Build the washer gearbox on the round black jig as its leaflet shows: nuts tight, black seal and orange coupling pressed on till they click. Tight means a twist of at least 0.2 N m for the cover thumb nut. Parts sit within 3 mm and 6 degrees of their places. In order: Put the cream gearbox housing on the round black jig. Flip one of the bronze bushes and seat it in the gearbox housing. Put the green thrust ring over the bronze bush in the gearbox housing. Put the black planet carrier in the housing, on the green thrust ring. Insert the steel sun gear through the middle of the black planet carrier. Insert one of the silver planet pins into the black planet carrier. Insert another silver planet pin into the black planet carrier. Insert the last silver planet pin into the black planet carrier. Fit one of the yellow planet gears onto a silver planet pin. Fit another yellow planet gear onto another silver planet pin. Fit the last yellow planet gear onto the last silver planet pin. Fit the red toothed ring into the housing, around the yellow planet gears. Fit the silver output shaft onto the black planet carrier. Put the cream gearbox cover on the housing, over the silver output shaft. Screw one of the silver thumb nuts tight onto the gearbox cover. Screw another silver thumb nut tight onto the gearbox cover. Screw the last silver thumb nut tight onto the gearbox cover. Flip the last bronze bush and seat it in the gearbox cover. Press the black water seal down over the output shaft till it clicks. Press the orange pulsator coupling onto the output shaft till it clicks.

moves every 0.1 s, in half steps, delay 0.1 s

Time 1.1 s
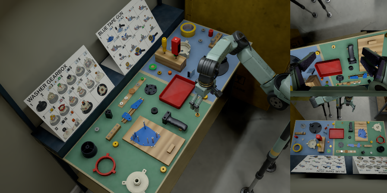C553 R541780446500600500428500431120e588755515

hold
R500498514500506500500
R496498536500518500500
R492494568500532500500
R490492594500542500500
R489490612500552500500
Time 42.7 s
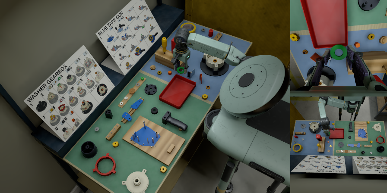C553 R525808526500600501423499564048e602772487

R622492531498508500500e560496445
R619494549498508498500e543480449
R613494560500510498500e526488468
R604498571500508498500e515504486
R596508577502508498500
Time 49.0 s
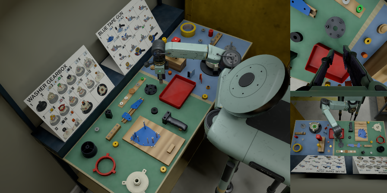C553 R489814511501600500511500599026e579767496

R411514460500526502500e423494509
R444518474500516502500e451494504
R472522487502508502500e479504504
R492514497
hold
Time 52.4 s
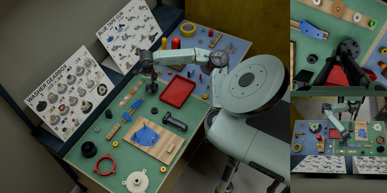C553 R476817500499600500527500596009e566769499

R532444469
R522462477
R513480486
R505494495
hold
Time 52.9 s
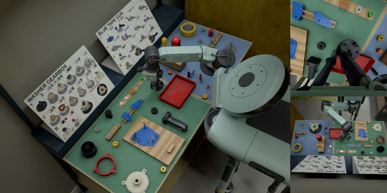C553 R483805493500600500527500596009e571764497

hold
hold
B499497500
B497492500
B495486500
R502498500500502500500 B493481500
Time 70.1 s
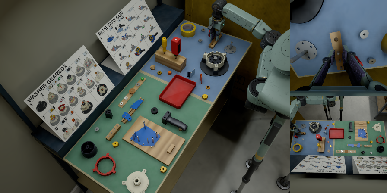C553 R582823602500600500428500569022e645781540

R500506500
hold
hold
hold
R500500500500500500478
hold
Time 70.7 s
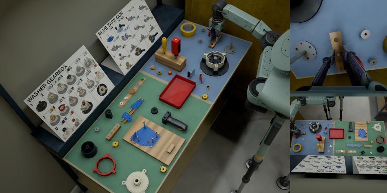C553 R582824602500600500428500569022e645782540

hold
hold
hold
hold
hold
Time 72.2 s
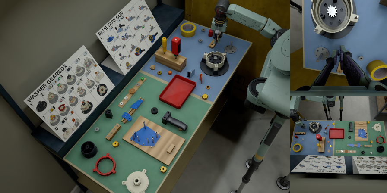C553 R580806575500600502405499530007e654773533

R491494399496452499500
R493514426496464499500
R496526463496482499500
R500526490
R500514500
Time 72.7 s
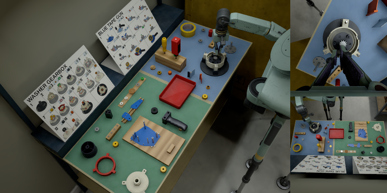C553 R578807555501600500400501498007e660772529

hold
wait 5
R500502500
R500506500498500500500
R502510500496500501500
R502510500
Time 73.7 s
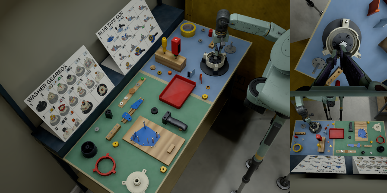C553 R578809555500600499400500498007e660773530

R502510500
R500508500
R500508500
R500508500
R500510500
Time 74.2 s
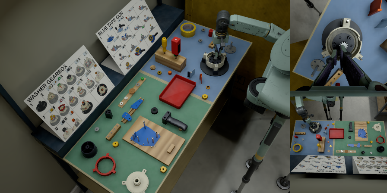C553 R578811555500600498400500498007e661775530

R500510500
R500508500
hold
hold
R500502500498500500510
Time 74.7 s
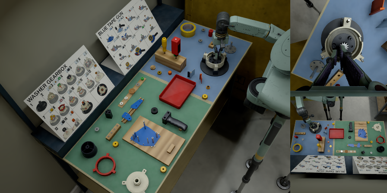C553 R578813555500600498400500498007e662776530

R500502500498500500507
hold
hold
R500490502
R501470508500502500500
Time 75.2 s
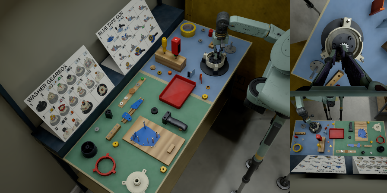C553 R578813555500600497400500498014e661776530

R508468534502508500500
R516488570502518500500
R521506599500526500500
R523514612500528498500
R525516616502528498500
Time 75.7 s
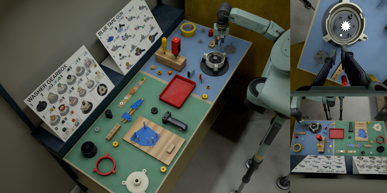C553 R582809572499600497401500513014e659775531

R526518618504528499500
R525518616504528499500
R526518618504530499500
R524518608504528499500
R522518595504524499500
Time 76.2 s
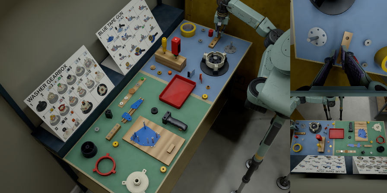C553 R589814603500600498408501539014e648777538

R514520571504518499500
R507522542
R503520519504504501500
hold
hold
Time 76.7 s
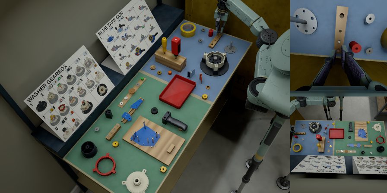C553 R592819616500600500413500549014e638779542

hold
hold
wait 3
R498506498500500500508
R499514496
R500522498
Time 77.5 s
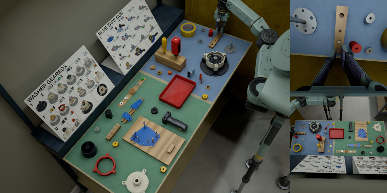C553 R591819616500600500413500549014e639780542

R500524500
R500518500
R500512500
R500506500
hold
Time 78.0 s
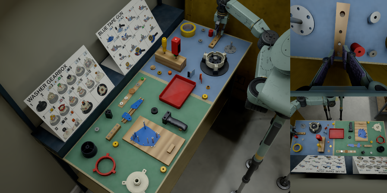C553 R591824615500600500413500549022e641782542

hold
R500500500500500500478
hold
hold
hold
hold
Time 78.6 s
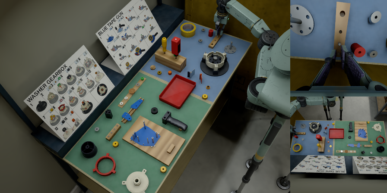C553 R591824615500600500413500549009e641782542

hold
hold
hold
R500496500
R500476500
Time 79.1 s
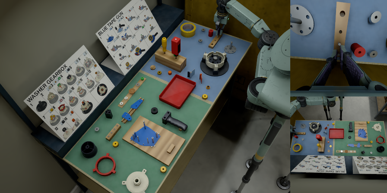C553 R591824615500600500413500549006e641782542

R497454493500504500500
R492440464500522500500
R486438431500544500500
R480444403500562500500
R475458388498574500500e549456462
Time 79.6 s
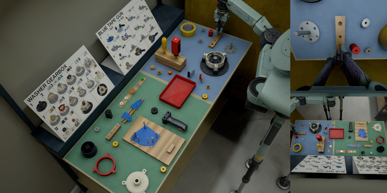C553 R590813608500600501422499562006e644776539

R474470382496578499500e546458459
R474476380496578501500e541470464
R472478378498578502500e537488472
R472480380498578502500e530498481
R472482380496580501500e520502487
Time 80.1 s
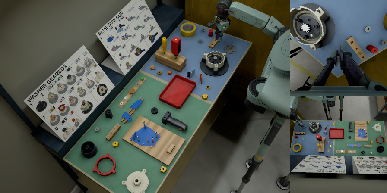C553 R583804577500600502480499598006e656767529

R474486380496580501500e516502491
R478504393498570502500e515494486
R482522416498556502500e512500492
R488532449496534501500e506512501
R495532481496514499500e505516505
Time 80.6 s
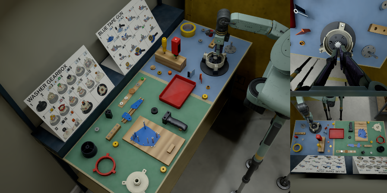C553 R577804548500600501543499590006e661766526

R499520496
hold
hold
hold
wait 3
R500504500
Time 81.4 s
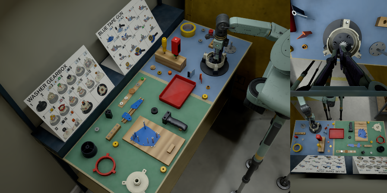C553 R576808546500600500549500587006e661768527

R500506500502500500500
R502508500
R502508498502500500500
R502510498502500498500
R502510500504500499500
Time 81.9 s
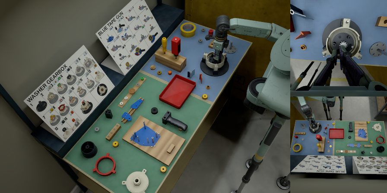C553 R576810546500600501549499587006e662769526

R500510500
R500510500
R500510500
R500510500
R500508500
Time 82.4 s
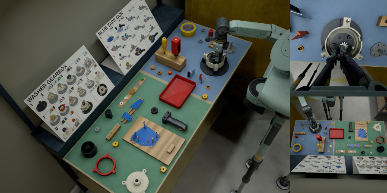C553 R576813546501600503549497587006e663770526

R500508500
R500508500
R500500500
hold
hold
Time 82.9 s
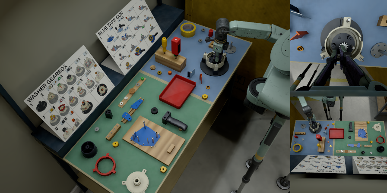C553 R576813546501600503549497587006e663770526

hold
hold
hold
R500500500500500500510
R500502500500500500508
hold
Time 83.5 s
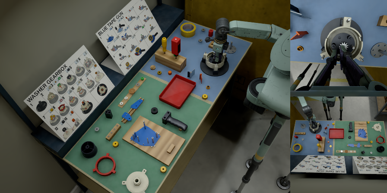C553 R576813546501600503549497587009e663770526

R500500500
hold
R502486502
R501464506500502500500
R506462536498508502500
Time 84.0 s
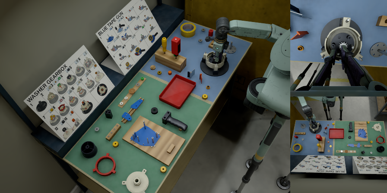C553 R577811546501600503549497587014e663770526

R513478579498518500500
R519500613498526500500
R519512625500528500500
R521518625502530500500
R523522628502530500500
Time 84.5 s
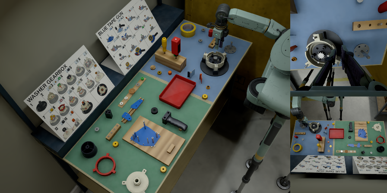C553 R580808571501600501565499576014e658769529

R523524628502528500500
R520524629502530500500
R518524617502528500500
R517524604502524500500
R511524575502516498500
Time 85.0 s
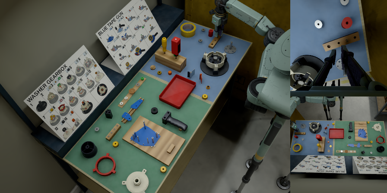C553 R586814603500600499583501556014e646774537

R507526544502510498500
R503520519
hold
R500502502502500500500
R500500500
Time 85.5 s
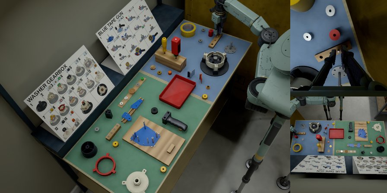C553 R587819612500600500586500551014e639777541

hold
hold
hold
R500506500500500500507
R500514500
R502522500
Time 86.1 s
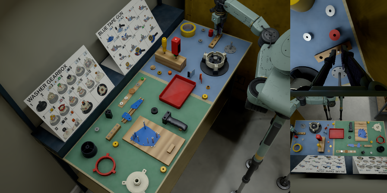C553 R587820612500600500586500551017e640777541

R500524500
R500520500
R500512500
hold
R500502500
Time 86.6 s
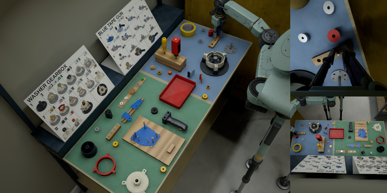C553 R587824612500600500586500551021e641779541

hold
hold
R500500500500500500478
hold
hold
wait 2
